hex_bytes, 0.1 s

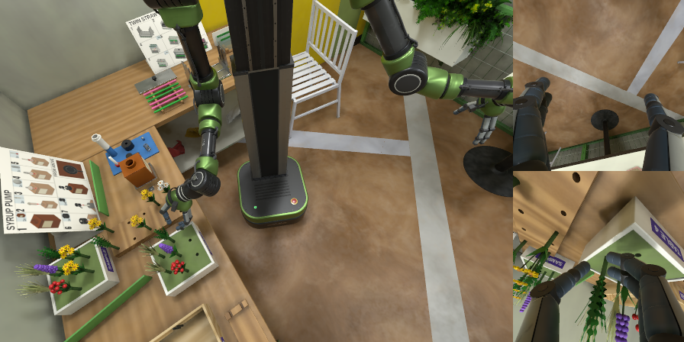R -366 815 267, -39 82 -43, 92 28 -29, 22, tips 0 -20 146, 12 19 147, -12 19 146. L 753 751 600, 0 100 0, -13 0 99, 126, tips 0 75 145, 12 -74 147, -12 -74 147. Base. Camera 942, -7 86 50, 100 8 0

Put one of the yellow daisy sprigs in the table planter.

8327528868748418C0D28800800800800800800800800800800800800800800800000800800800800800800800800800800800800
